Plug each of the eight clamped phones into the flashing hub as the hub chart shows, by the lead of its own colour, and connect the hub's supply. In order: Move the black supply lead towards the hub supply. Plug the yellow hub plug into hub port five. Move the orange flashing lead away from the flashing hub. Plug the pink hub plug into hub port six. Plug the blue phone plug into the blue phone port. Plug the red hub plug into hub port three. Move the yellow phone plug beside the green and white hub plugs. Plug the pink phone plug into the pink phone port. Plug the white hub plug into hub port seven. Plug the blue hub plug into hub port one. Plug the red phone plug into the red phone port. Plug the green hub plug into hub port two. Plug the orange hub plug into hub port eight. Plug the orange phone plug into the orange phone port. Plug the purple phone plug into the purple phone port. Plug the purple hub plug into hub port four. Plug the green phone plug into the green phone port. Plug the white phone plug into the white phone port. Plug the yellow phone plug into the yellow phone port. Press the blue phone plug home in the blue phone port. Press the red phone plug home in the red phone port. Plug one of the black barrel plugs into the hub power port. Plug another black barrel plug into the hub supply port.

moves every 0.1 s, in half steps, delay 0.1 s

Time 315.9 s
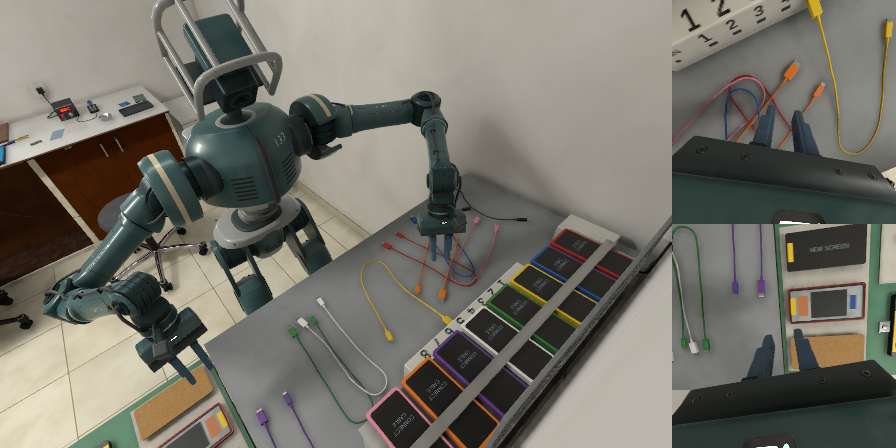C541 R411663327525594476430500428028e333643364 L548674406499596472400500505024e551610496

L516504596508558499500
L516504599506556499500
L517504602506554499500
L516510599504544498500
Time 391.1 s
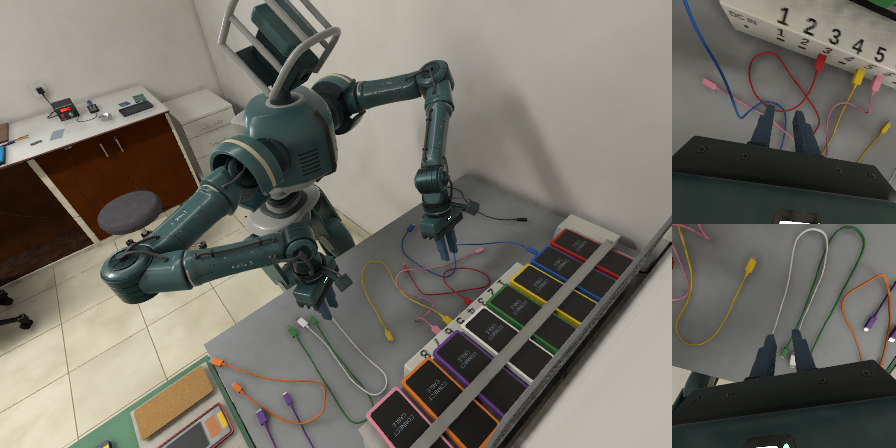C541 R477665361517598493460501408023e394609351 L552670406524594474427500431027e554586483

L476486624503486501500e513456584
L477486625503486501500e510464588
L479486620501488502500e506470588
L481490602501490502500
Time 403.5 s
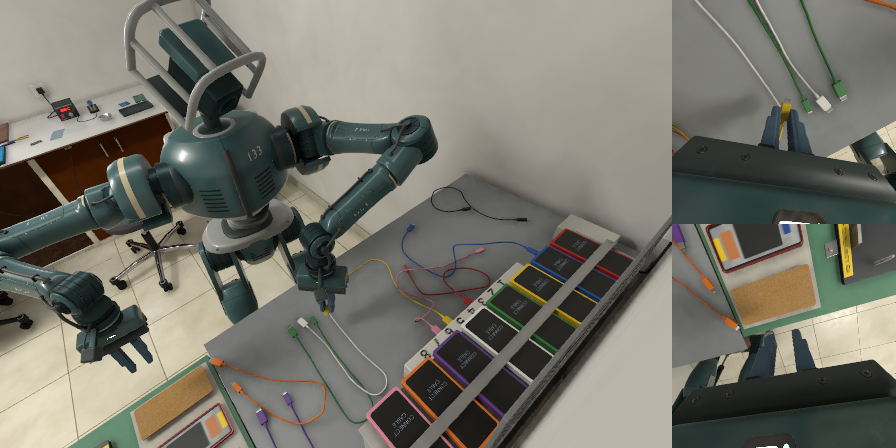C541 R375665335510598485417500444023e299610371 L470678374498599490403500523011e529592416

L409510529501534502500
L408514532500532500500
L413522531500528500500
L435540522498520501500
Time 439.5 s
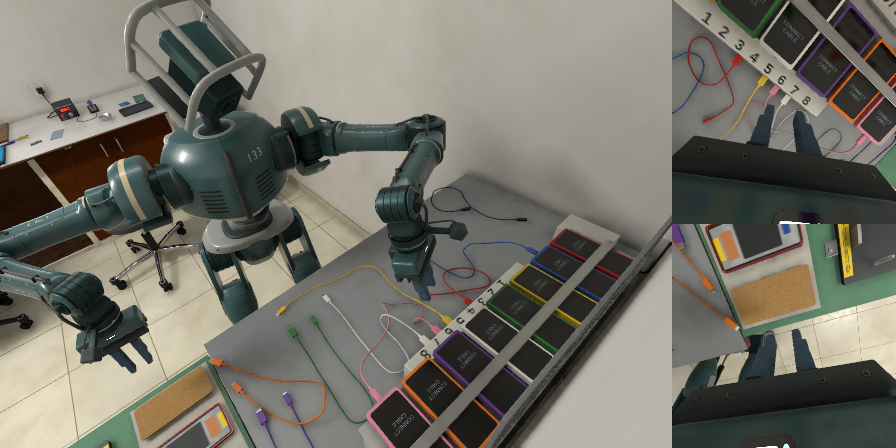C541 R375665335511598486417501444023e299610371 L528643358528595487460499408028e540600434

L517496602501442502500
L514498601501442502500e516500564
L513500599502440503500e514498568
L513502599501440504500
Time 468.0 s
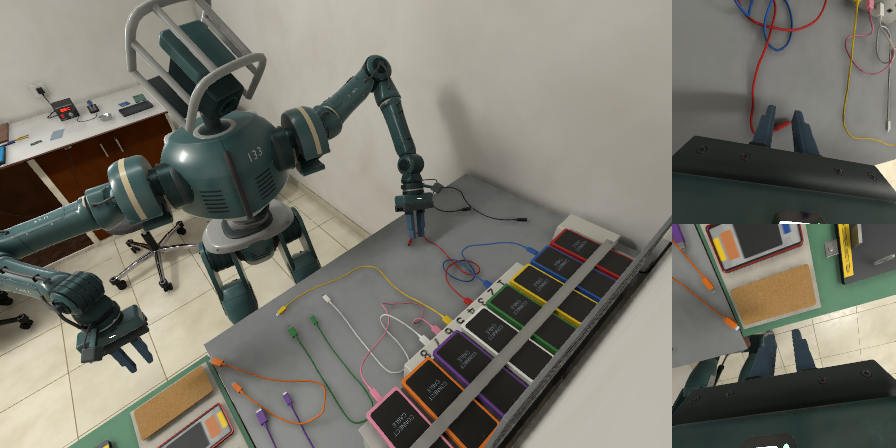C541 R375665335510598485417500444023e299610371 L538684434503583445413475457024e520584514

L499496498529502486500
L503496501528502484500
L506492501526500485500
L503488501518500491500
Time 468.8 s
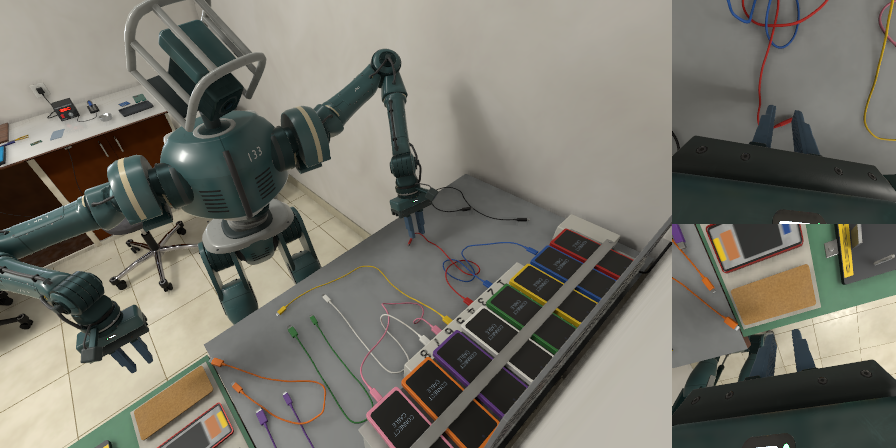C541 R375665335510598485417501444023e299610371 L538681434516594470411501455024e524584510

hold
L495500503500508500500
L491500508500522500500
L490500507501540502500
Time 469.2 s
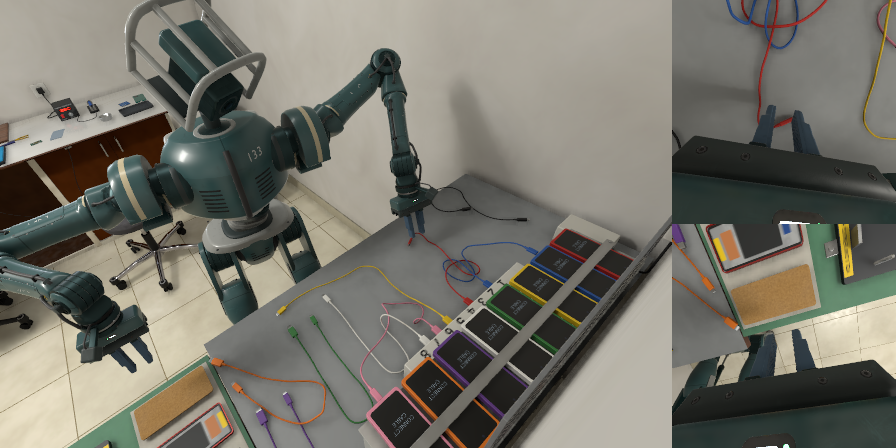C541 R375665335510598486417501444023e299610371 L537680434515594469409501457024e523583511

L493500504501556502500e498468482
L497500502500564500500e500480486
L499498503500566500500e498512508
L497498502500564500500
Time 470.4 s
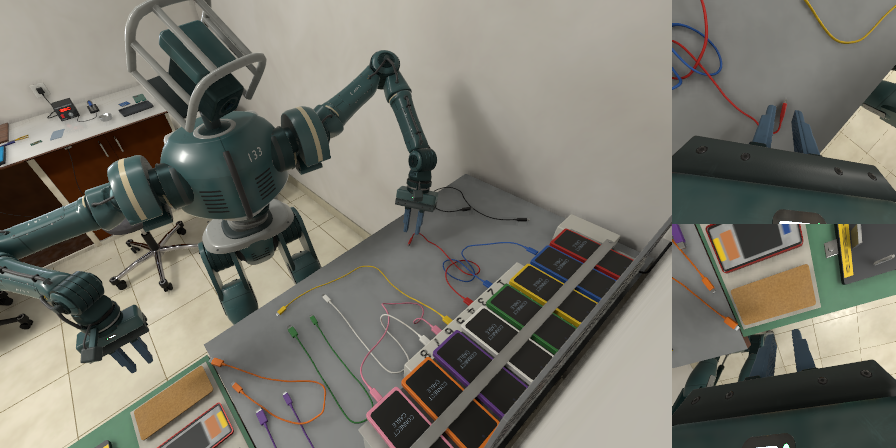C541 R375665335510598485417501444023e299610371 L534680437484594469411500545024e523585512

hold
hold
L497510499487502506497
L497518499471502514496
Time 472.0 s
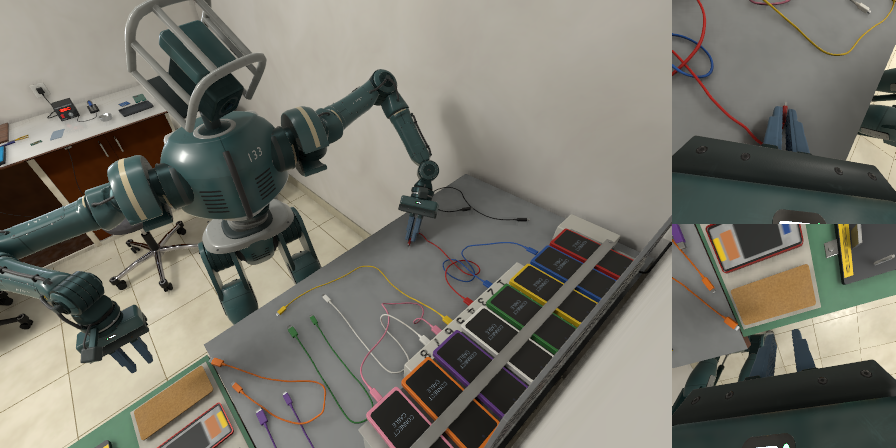C541 R375665335510598485417501444023e299610371 L533689437467571437412500547007e521600518

L500500500
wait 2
L500502500
L500506500
L500510500
hold
L500506500
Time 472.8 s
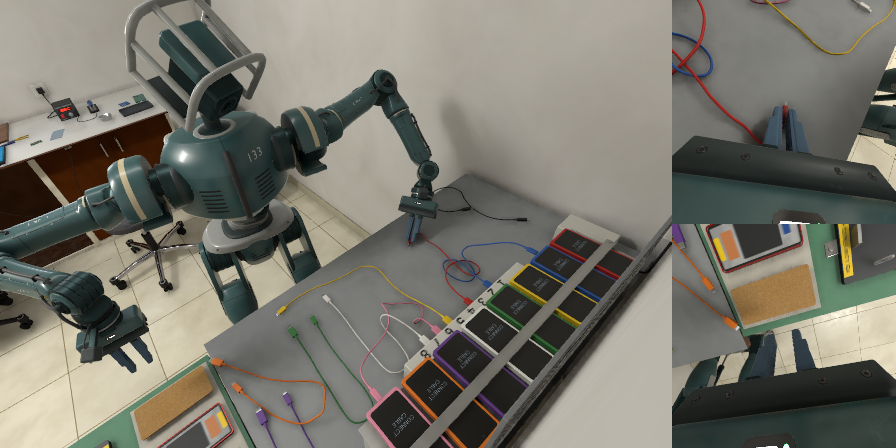C541 R375665335511598485417501444023e299610371 L533690437467571437412500547007e522600518

L500506500
L500508500
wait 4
L500506500
hold
hold
hold
L500488500500498500500
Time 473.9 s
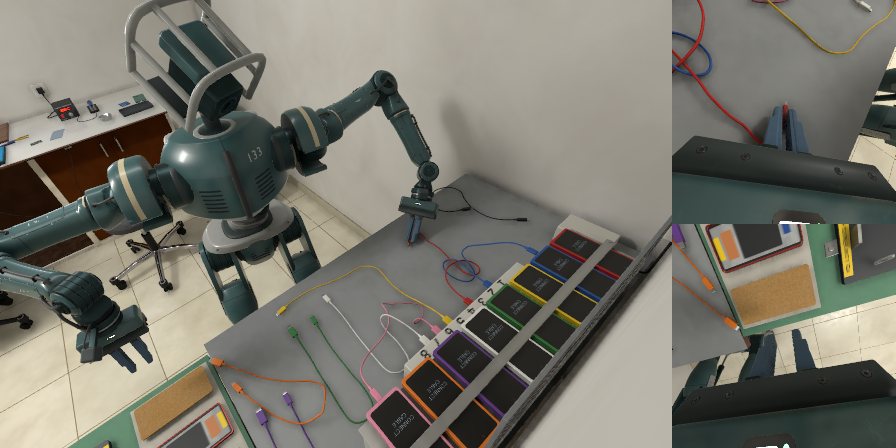C541 R375665335511598485417501444023e299610371 L533690437467571437412500547007e522600518

L500470500500490500500
L500468500500470500500e462484530
L500478500500448500495e449488539
L500486500500438500500e448484537
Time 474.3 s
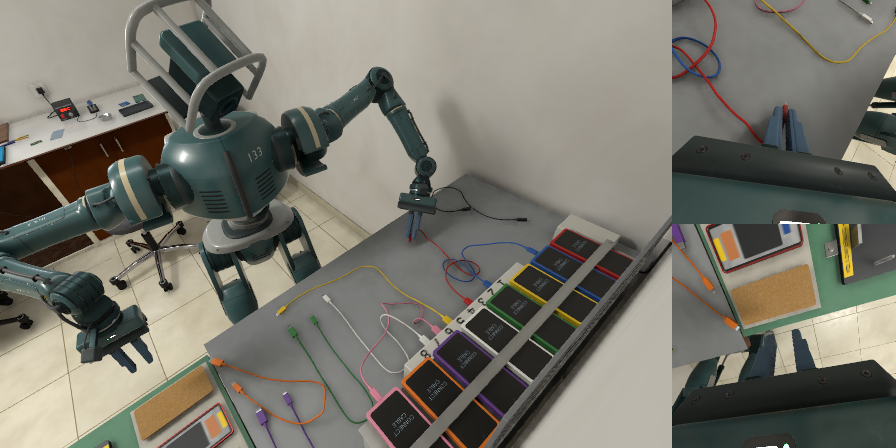C541 R375665335510598485417501444023e299610371 L534685436477571433405500532007e514597523

L500488500499436498500
L500488500499436498500
L501486502500438500500
L502482499500440500500e525438462
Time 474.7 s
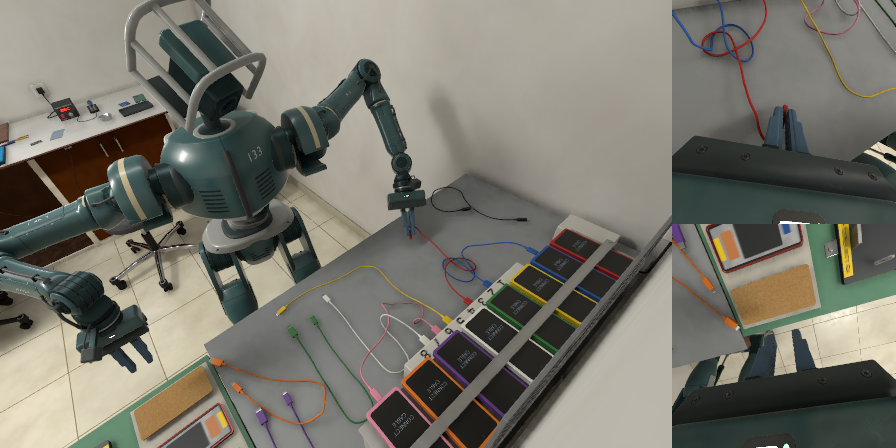C541 R375665335510598485417500444023e299610371 L533683436507571429400500491006e510592526

L502480499499448498500e532446455
L502474499499468498500e517456467
L504474499e497466485
L506482501e492480496
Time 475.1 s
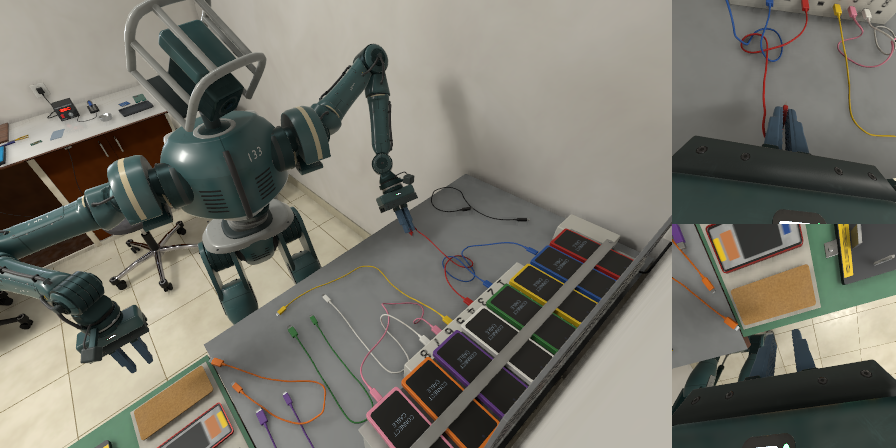C541 R375665335510598485417500444023e299610371 L533678436531571436410500456006e514580518

Le496494501
hold
hold
hold
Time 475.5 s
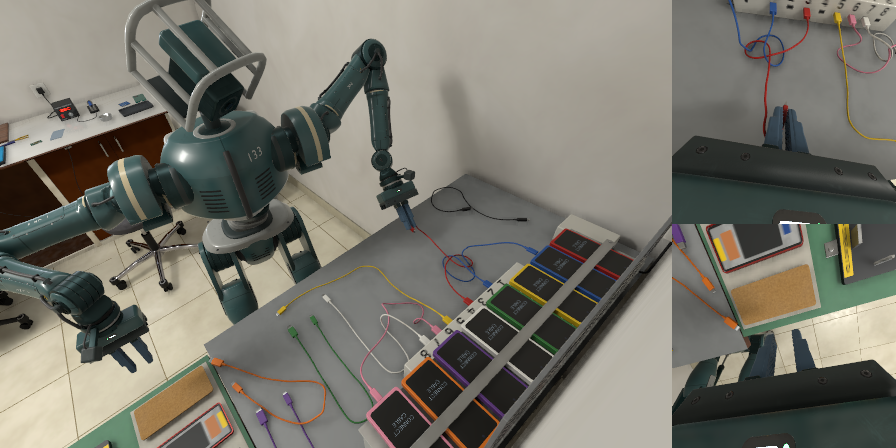C541 R375665335510598486417501444023e299610371 L534676437531571437410500456006e513578517

hold
L510488486e511486481
L527476468e523472463
L548464446
L564452431e531458431
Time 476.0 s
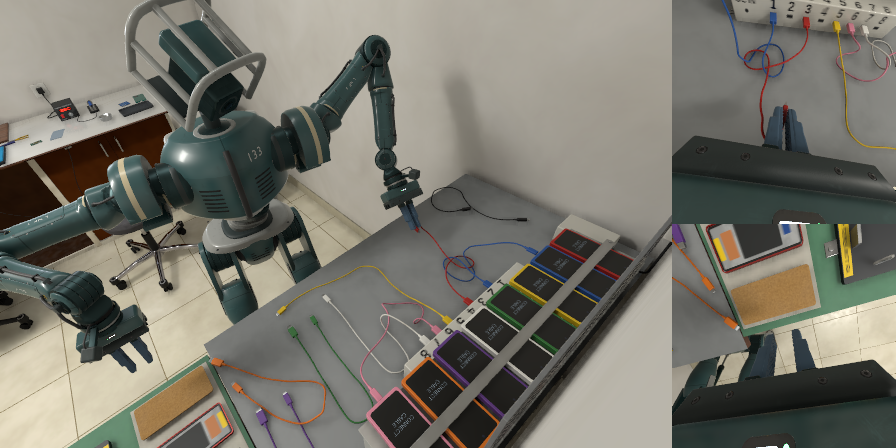C541 R375665335510598485417500444023e299610371 L538673432531571437410500456006e516574513

L570448425e530450418
L566450425e522454421
L549460441e512470442
L532472462e506482465
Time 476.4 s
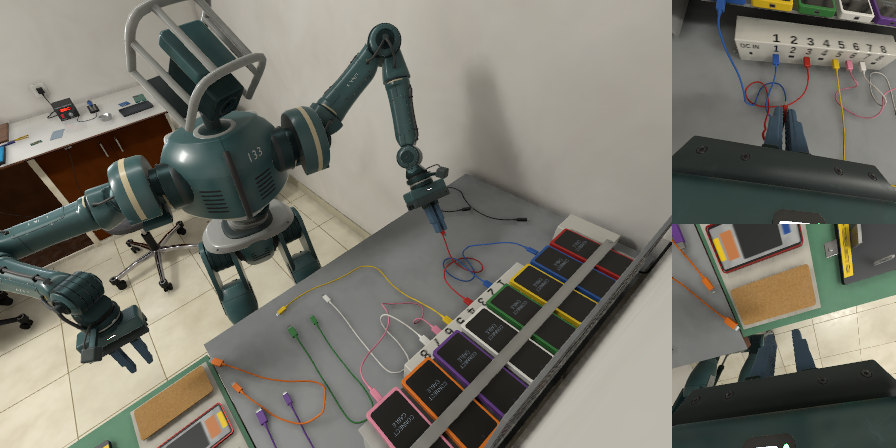C541 R375665335510598485417500444023e299610371 L552663417531571437410500456006e522564497

L515486483e502492484
L504496495
hold
hold
hold
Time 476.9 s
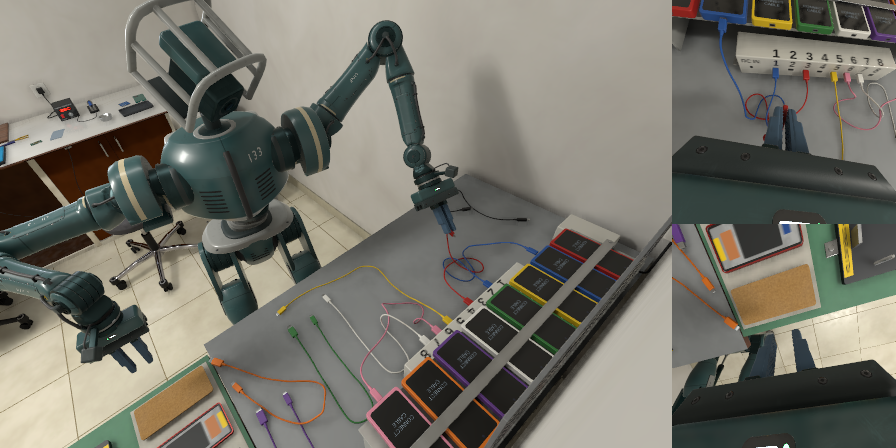C541 R375665335510598485417501444023e299610371 L555661414531571437410500456006e522562492

L500500500 B500504503
B500510508
B499517513
B498523518
B498528522
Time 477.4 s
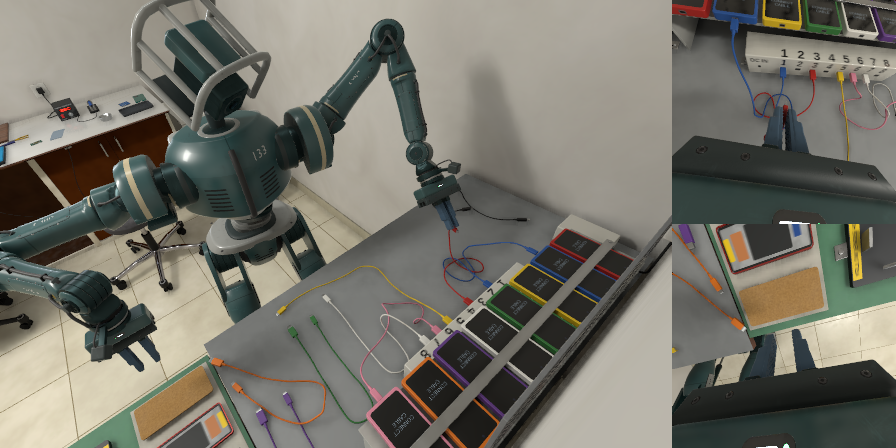C541 R382665337511598486419501442023e308610370 L560661420533571438412500453006e526562499

B497531524
B497533526
B497534526
B498533526
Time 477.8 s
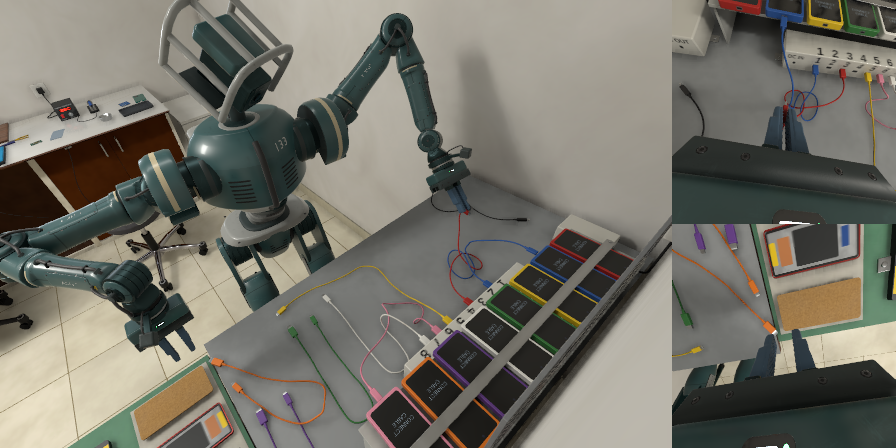C541 R400665341512598487423501436023e321610370 L572661436537571440415500448006e532562511

B498530524
B498526520
B498520516
B499514511
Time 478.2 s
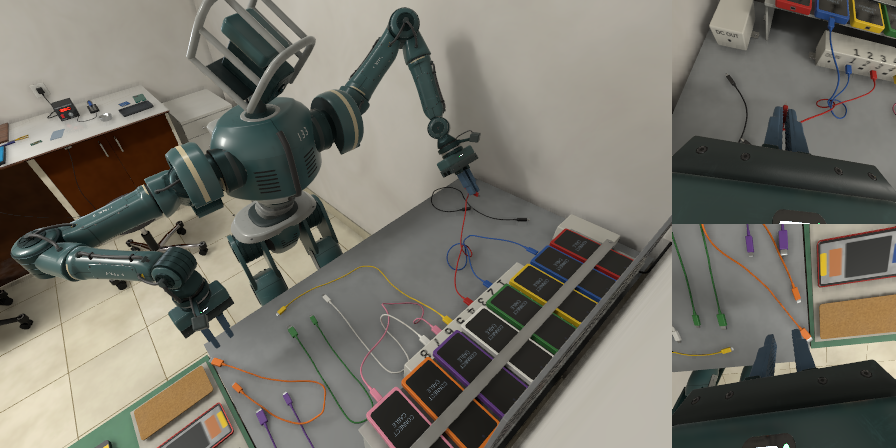C541 R420665348513598487428500431023e341610371 L584661456541571443419500441006e539562529

B499507506
hold
hold
hold
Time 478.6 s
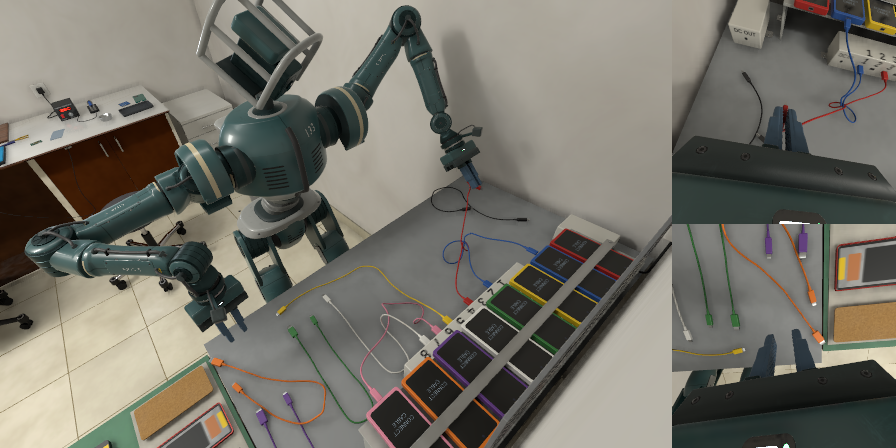C541 R424665350513598488429500430023e343610371 L587661460542571444420500440006e540562531

hold
hold
hold
hold
hold
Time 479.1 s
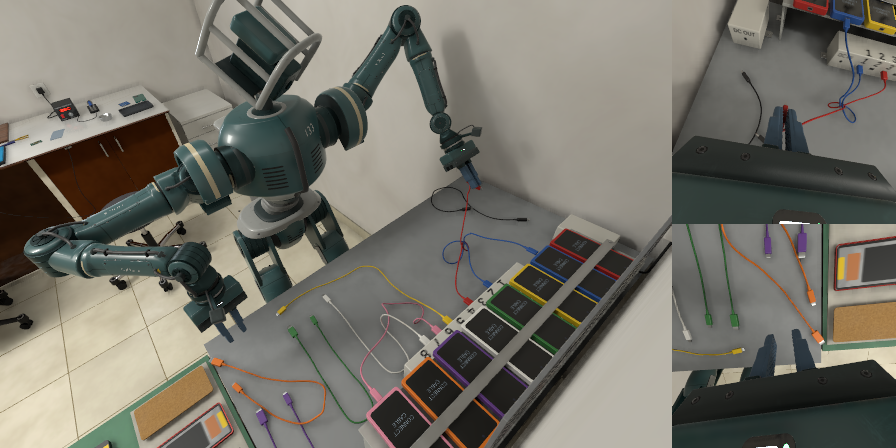C541 R424665350513598488429501430023e343610371 L586661460542571444420500440006e540562531

hold
L501500497
L511500480
L522500460e527494452
L535502435e541490422
L544502418497502503500e546498415
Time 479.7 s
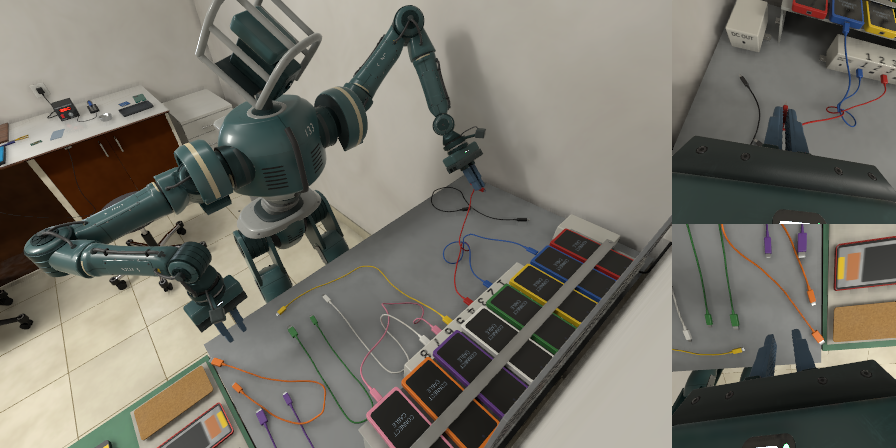C541 R424665350513598488429500430023e343610371 L589661456542571444420500440006e543561526

L540504424484502520500e542540482
L532502443471500539500
L528502460462498549500
L524502464461498551500
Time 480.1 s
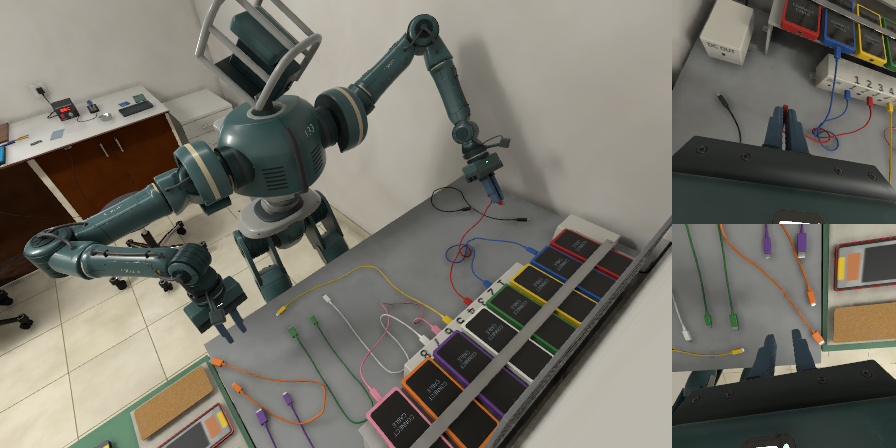C541 R424665350513598488429501430023e343610371 L597661441532570436421482441006e552570523

L519504464461498551500e520648548
L517502464459498552500e517640519
L517504464457500553500e510642502
L518504466458500555500e503652486
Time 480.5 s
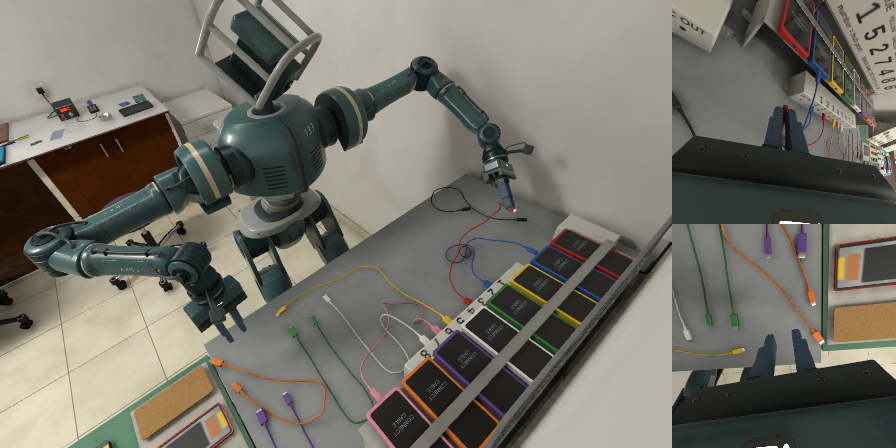C541 R424665350513598488429501430023e343610371 L602661433508556418438438452006e557602535

L521504467460498554500e495656467
L521506467461498551500e488650446
L523506462461498551500e485636424
L525510461463498551500e487612408
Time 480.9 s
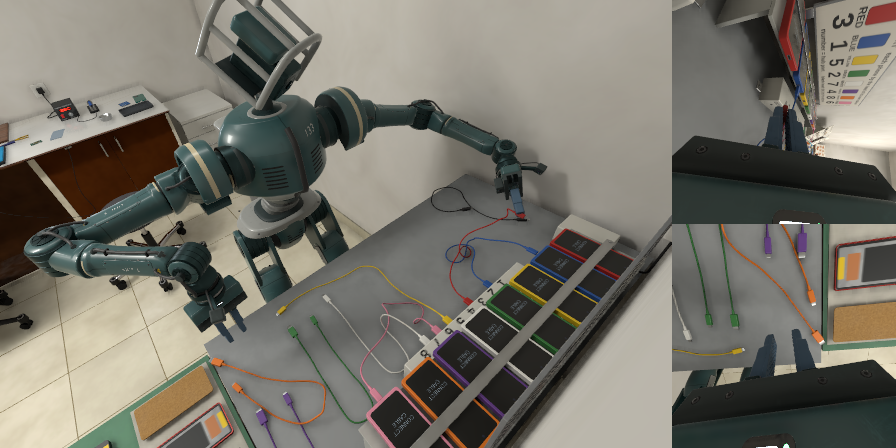C541 R424665350513598488429501430023e343610371 L607662426491528404469408476006e556635528

L531516456470500541500
L534518453477500527500
L528512458488498514500
L519506472498498505500
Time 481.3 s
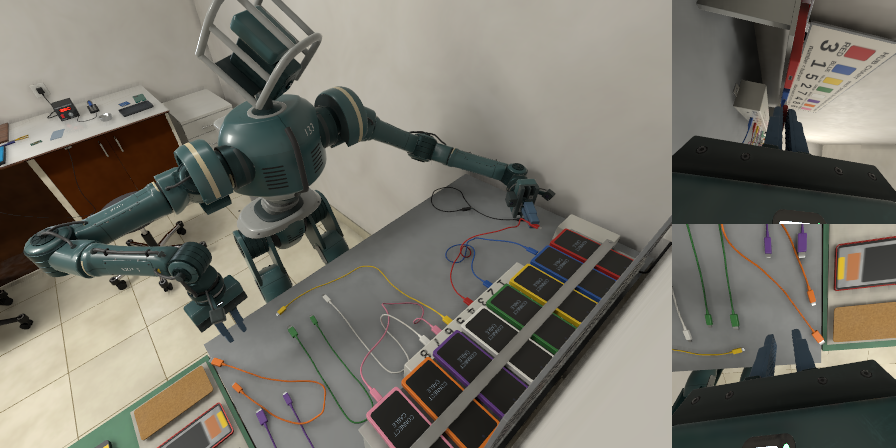C541 R424665350513598488429500430023e343610371 L613664417486502401498400499006e556652507

L513500486
L508502492
hold
hold
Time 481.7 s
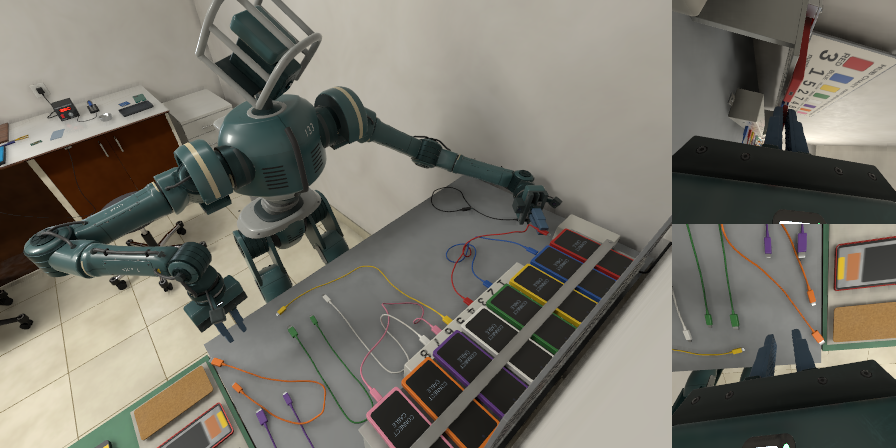C541 R424665350513598488429501430023e343610371 L616665412487500401500400500006e557651500

hold
L473500483
L448500465
L443500463
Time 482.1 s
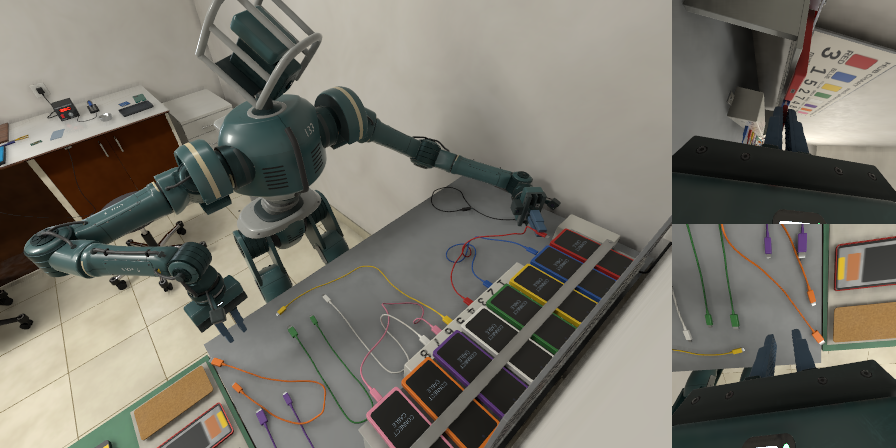C541 R424665350513598488429501430023e343610371 L612665410487501401500400499006e556652501

L456500473
L474500485
hold
hold
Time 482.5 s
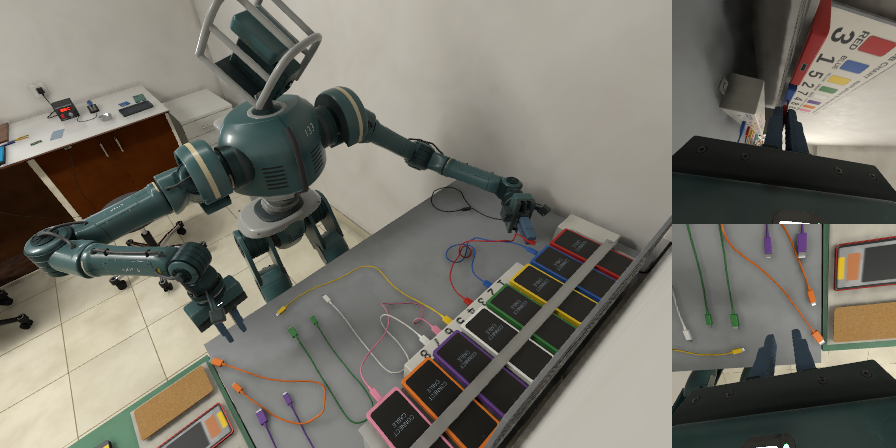C541 R424665350513598488429501430023e343610371 L605665405487500401500400500006e553656505

hold
L519498509498502501500
L539496520
L548496525499502503500
L542496523
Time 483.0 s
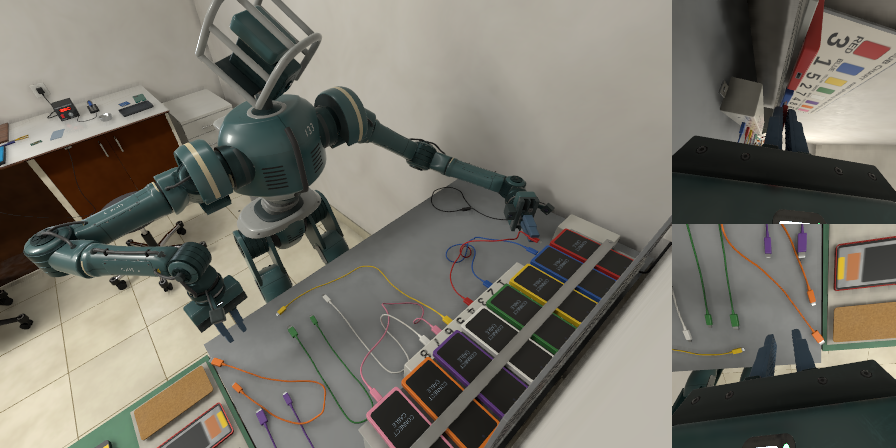C541 R424665350513598488429501430023e343610371 L610664408486499401501400501006e555654501

L530496513
L516498506
L507500501
hold
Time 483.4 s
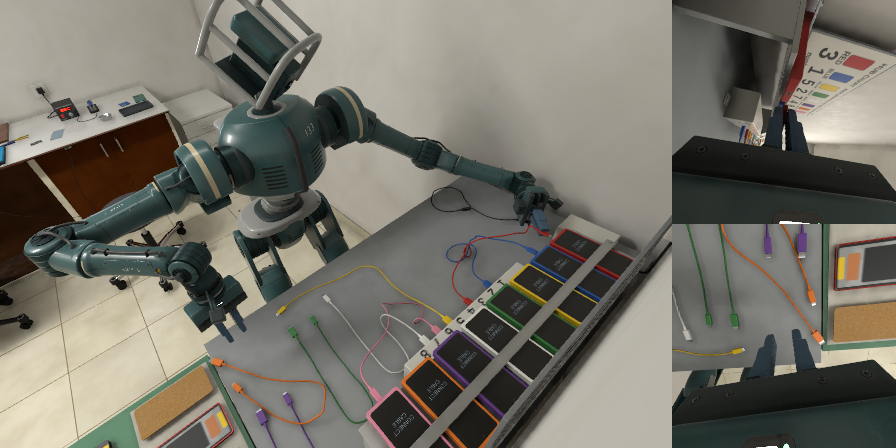C541 R424665350513598488429501430023e343610371 L616664411486499401501400501006e557652498

hold
hold
L501500497
L504498494499498498500
L505498491
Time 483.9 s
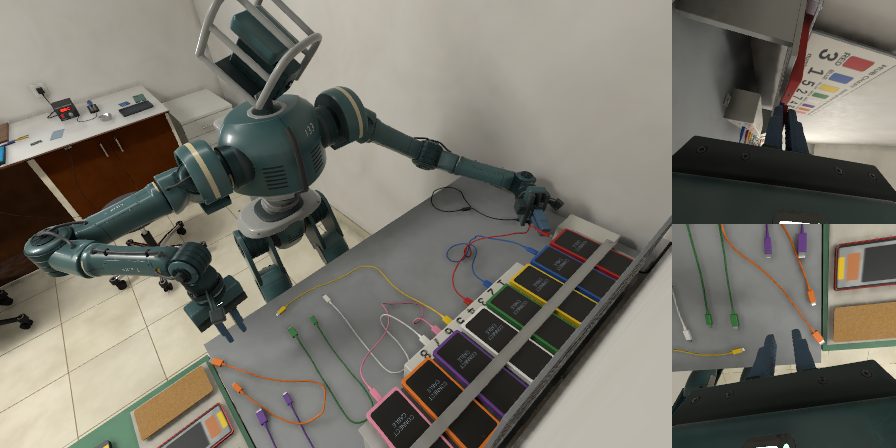C541 R424665350513598488429501430023e343610371 L616664410486499401501400501006e557651497

L505500491
L506502493
L504500494
L504498494
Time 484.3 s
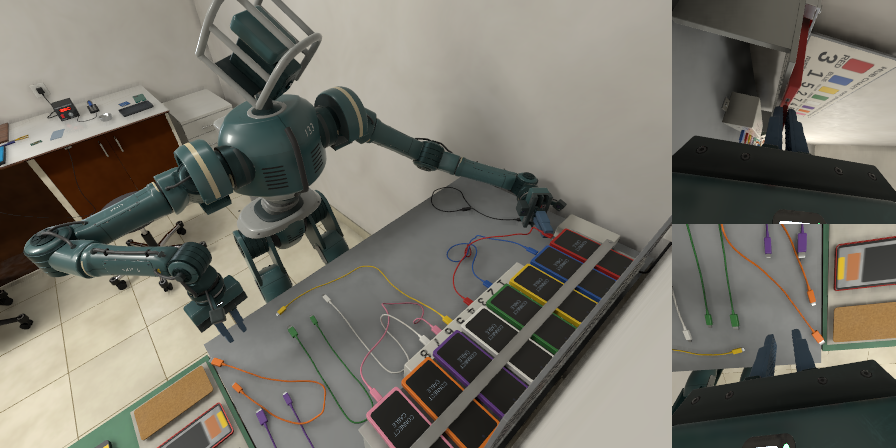C541 R424665350513598488429501430023e343610371 L617664409486499401501400501006e558651495

hold
L500500500500500500500
hold
hold
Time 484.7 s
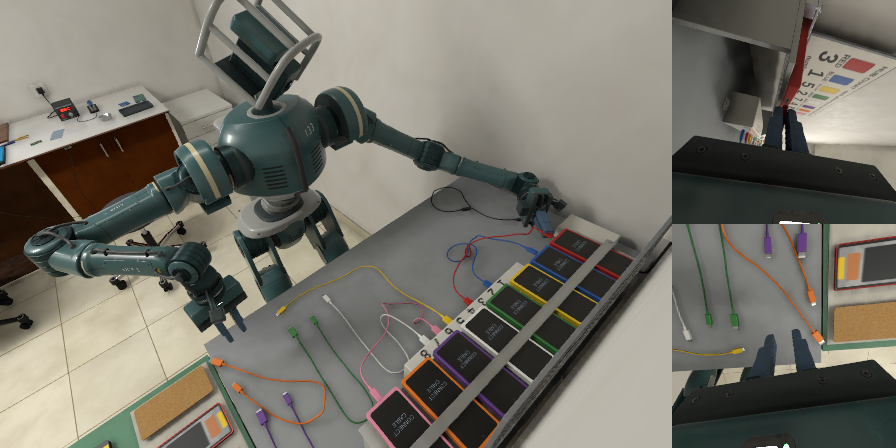C541 R424665350513598488429501430023e343610371 L617664409486500401501400500006e558651495

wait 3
L499500503500498500500
L497500503
hold
L501500497498500501500
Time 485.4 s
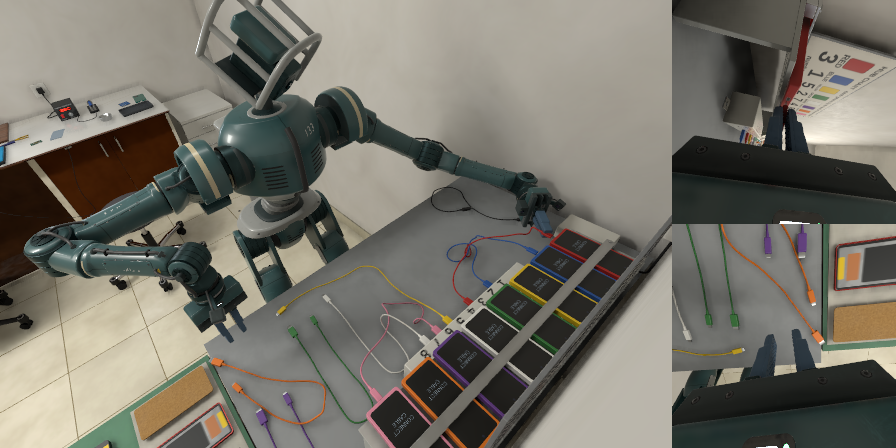C541 R424665350513598488429501430023e343610371 L617664409487500401501400500006e557651496

hold
hold
hold
L502500499
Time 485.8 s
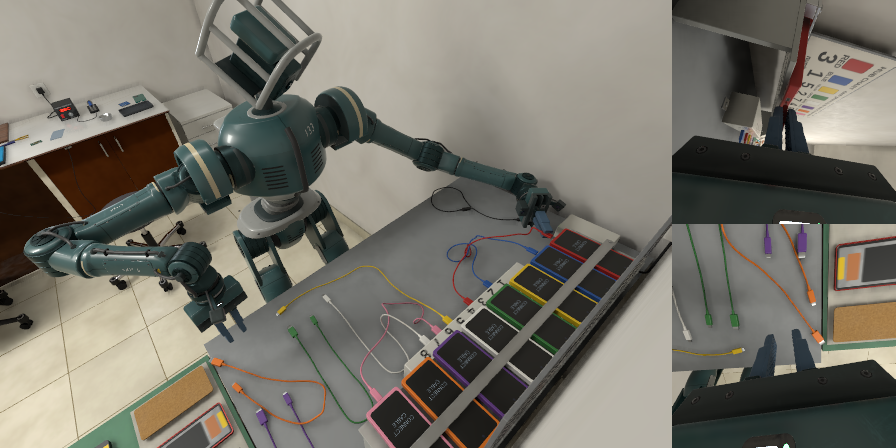C541 R424665350513598488429501430023e343610371 L617664409487499401501400501006e557651495

hold
L503500497
L502500495
L504500494
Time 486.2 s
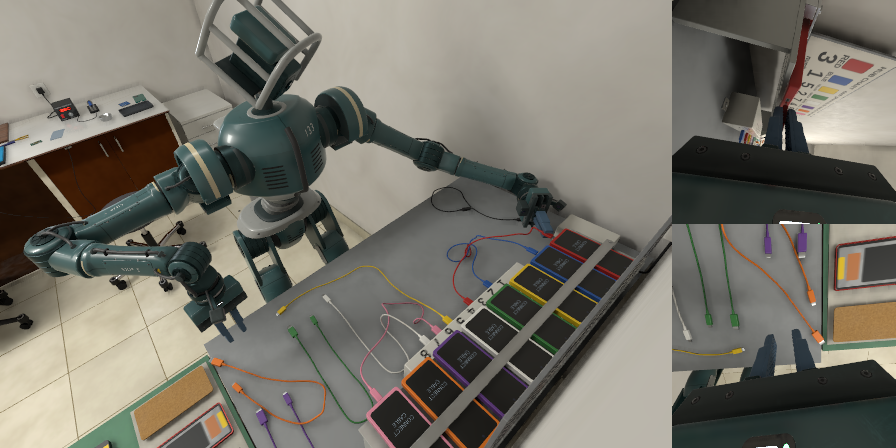C541 R424665350513598488429501430023e343610371 L617664409486499401501400501006e558651494

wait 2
L502502495
hold
L505500496
hold
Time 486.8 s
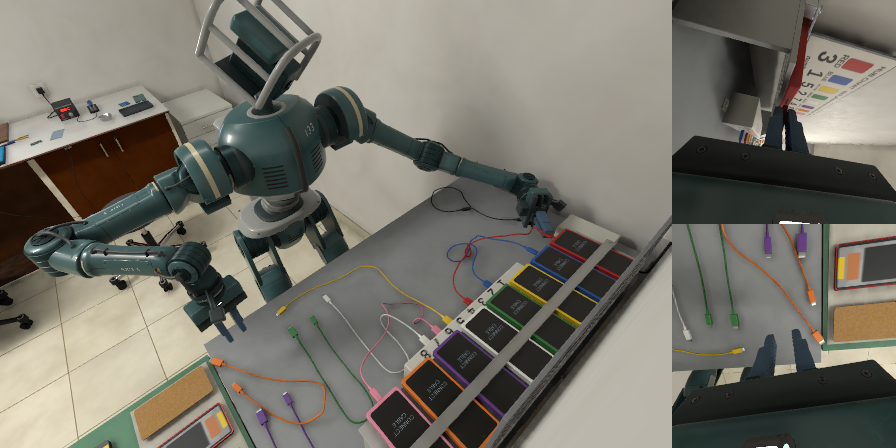C541 R424665350513598488429501430023e343610371 L617664409486499401501400501006e558651494

L502498495
L501498493
hold
L501500493
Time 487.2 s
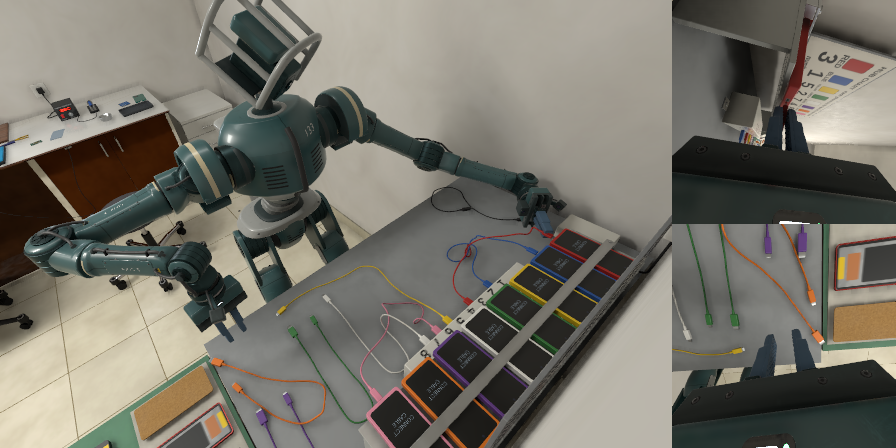C541 R424665350513598488429500430023e343610371 L617664409486499401501400501006e558651495

hold
L499502492
L501502493
L502504495
hold
L505502496
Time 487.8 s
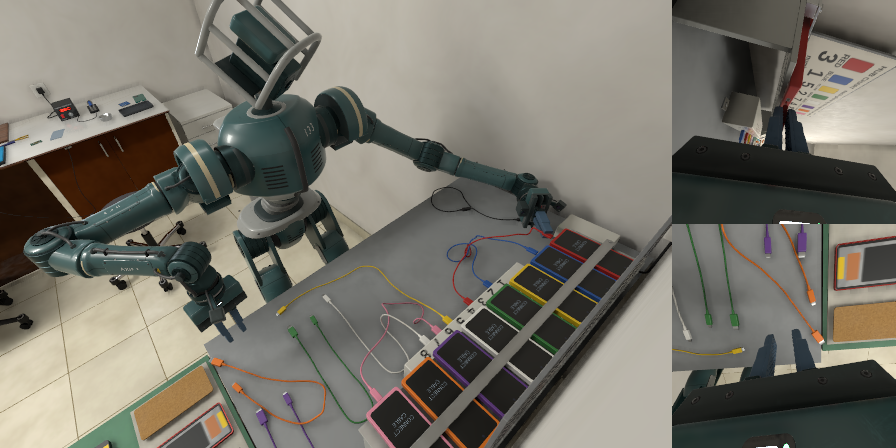C541 R424665350513598488429501430023e343610371 L617664409486498401501400502006e558651494

L507502497
L508502499
L509502501
L508500499
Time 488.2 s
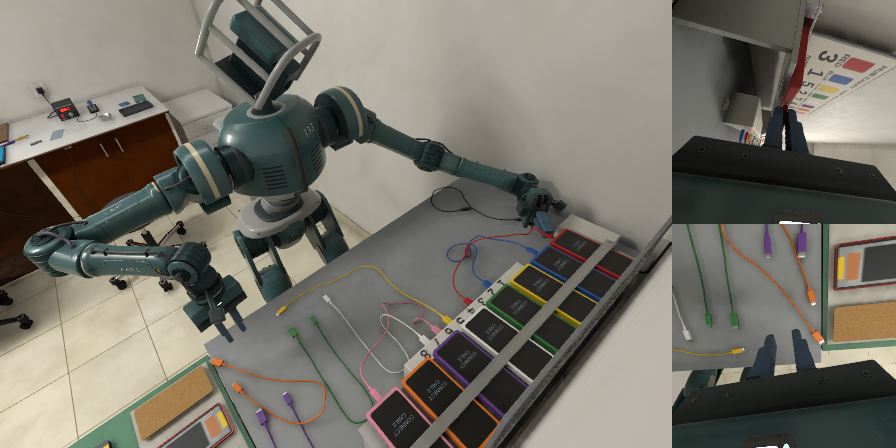C541 R424665350513598488429501430023e343610371 L617664409485498401501400501006e558651493

L508496499
L507494497
hold
L504492494
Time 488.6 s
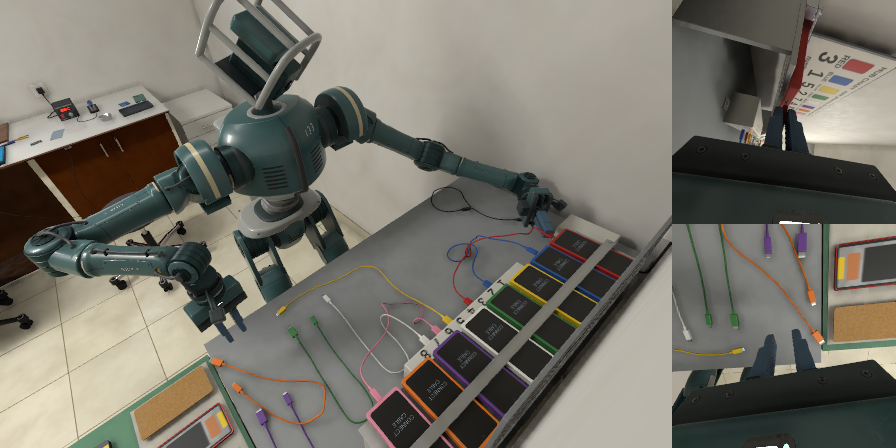C541 R424665350513598488429501430023e343610371 L617664409485499401501400501006e558650494

L501492493
L501492493
L499494492
L498498490
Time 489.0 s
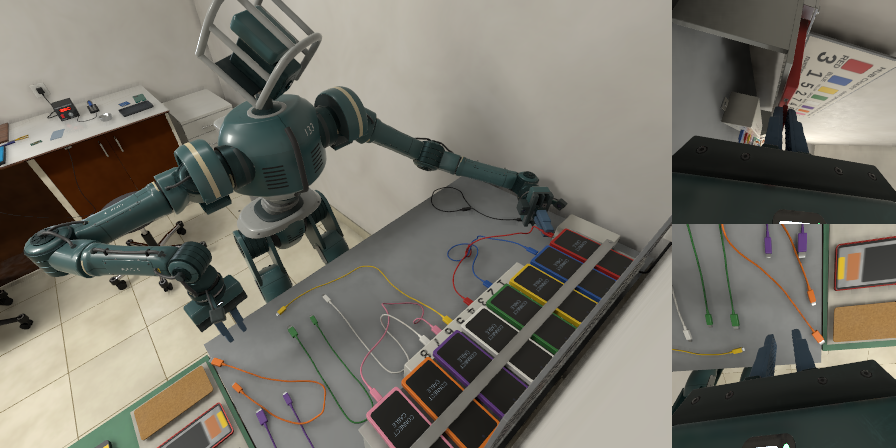C541 R424665350513598488429500430023e343610371 L617663409486499401501400501006e558651495

L496500491
L496504491
L498508490
L501508493
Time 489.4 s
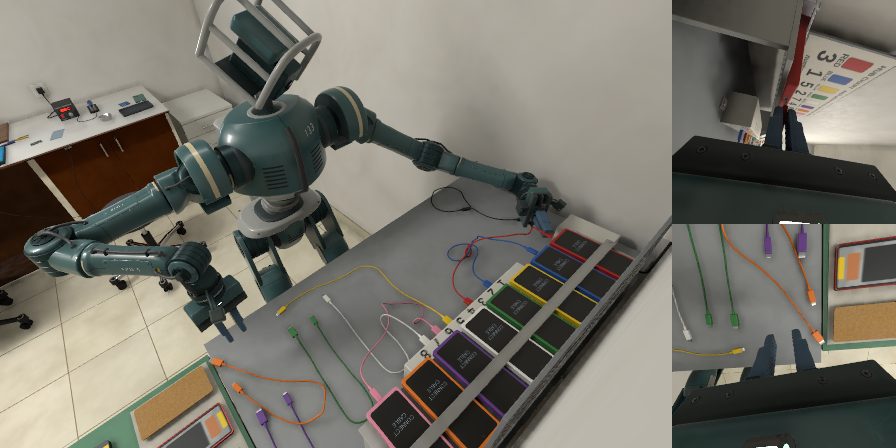C541 R424665350513598488429501430023e343610371 L616663408486498401501400502006e557651495

L502508495
L505508496
L507508497503498501500
L508506499
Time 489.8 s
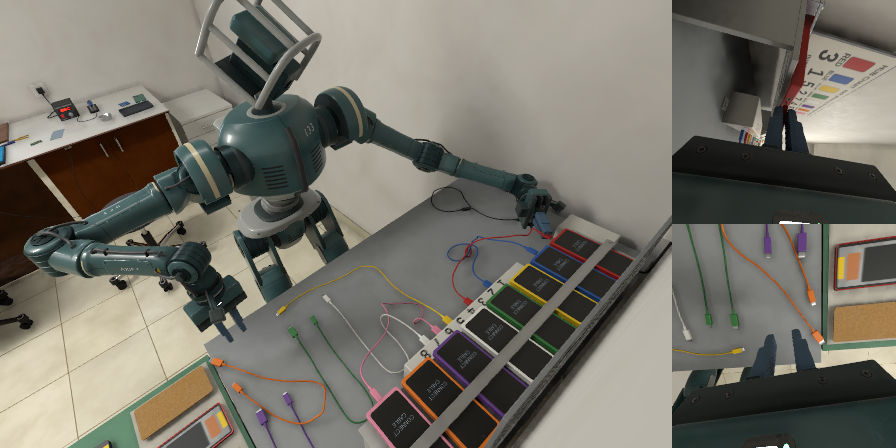C541 R424665350513598488429501430023e343610371 L616664408486498401501400502006e557651494

L508506499
L511506500
L511504500
L512504502
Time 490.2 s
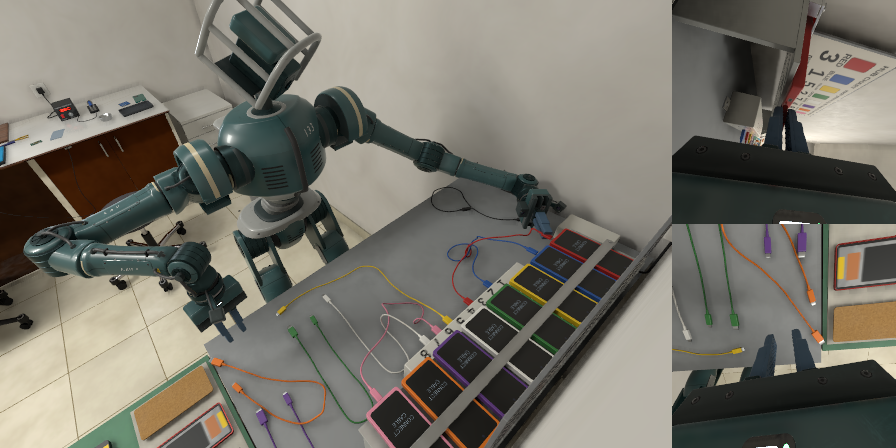C541 R424665350513598488429501430023e343610371 L617665408485498401501400501006e558651493

L512502503
L515502505
L518502506
L520500507
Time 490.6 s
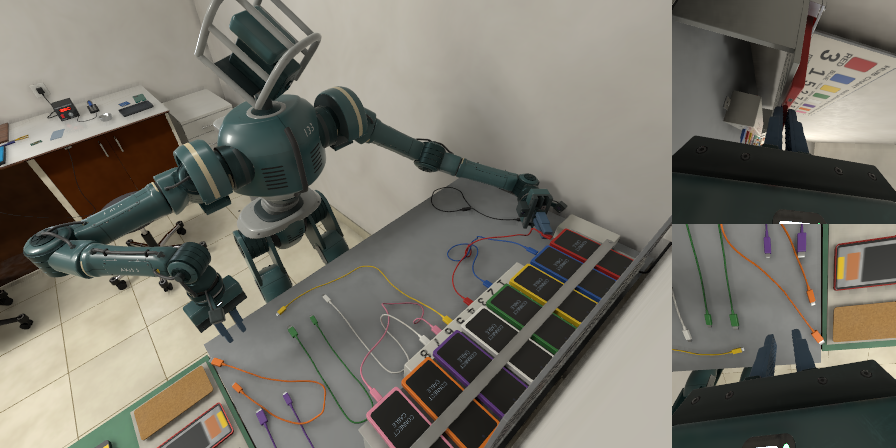C541 R424665350513598488429501430023e343610371 L617665408484499401501400501006e558650492

L514500503
L511500500
L508500499
L508500499
